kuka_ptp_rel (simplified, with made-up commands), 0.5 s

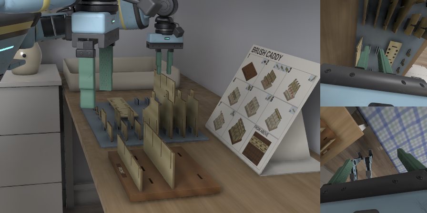R joints 146 54 -89 107 -70 105 -124, 462 -276 1041, -1 1 -100, 1 -100 -1, 110. L joints 119 77 -74 83 88 -103 -61, 478 566 931, -1 -1 -100, -92 -38 1, 22. Torso joints 339. Base. Camera 637 -994 1200, -10 96 -24, 99 11 2

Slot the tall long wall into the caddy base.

R: PTP_REL {A1 0.11, A2 -0.03, A3 0.06, A4 -0.07, A5 0.06, A6 0.10, A7 0.00}
L: PTP_REL {A1 2.30, A2 -3.28, A3 0.26, A4 -27.07, A5 -6.87, A6 0.15, A7 -24.51}
SET_torso({t1 -0.9})
